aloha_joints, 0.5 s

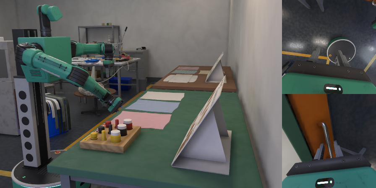R joints 74 10 -117 93 -163 75 24, 616 27 715, 77 -1 -64, -64 1 -77, 33. L joints 82 76 -80 138 90 -93 62, 380 316 941, 0 -1 -100, -1 -100 1, 59. Torso joints 585. Base. Camera 1205 -1611 1250, -28 94 -22, 96 28 -2
[1.431, 1.323, -1.398, 2.413, 1.574, -1.615, 1.073, 0.54, 1.288, 0.167, -2.040, 1.631, -2.838, 1.317, 0.412, 0.30, 0.585, 0.000, 0.000, 0.000]

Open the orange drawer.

[1.431, 1.323, -1.398, 2.413, 1.574, -1.616, 1.074, 0.54, 1.288, 0.169, -2.039, 1.633, -2.844, 1.317, 0.416, 0.10, 0.585, 0.000, 0.000, 0.000]
